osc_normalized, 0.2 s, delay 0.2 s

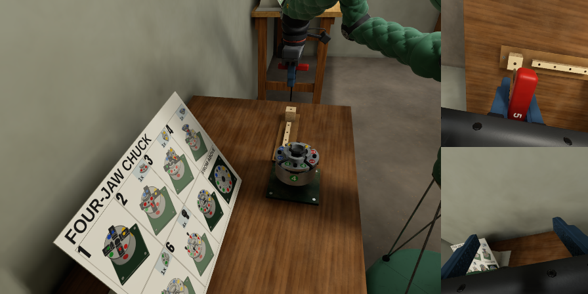R 551 -458 1307, 94 16 -29, 4 -93 -37, 110. L 537 -345 971, 0 0 -100, 33 94 -1, 15. Camera 712 542 1416, 6 -79 -61, -100 -1 -8

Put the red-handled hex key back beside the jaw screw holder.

[-0.001, 0.001, 0.001, 0.000, 0.000, 0.000, -1.00, 0.000, -0.001, 0.000, 0.000, 0.000, 0.000, 0.99]
